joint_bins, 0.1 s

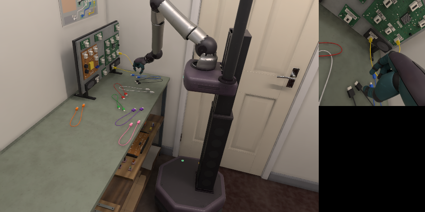R joints 20 59 -20 111 -17 -41 15, 494 -298 957, 15 -22 -96, 91 -36 22, 17, tips 15 24 125, 15 69 125, 6 43 74, -10 40 66, -22 39 60. Torso joints 864. Base. Camera 144 1252 1667, 9 -84 -53, -99 -15 7

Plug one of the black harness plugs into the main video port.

135 131 133 118 126 142 137 46 128 128 128 128 128 128 128 128 128 128 128 128 128 128 128 128 128 128 128
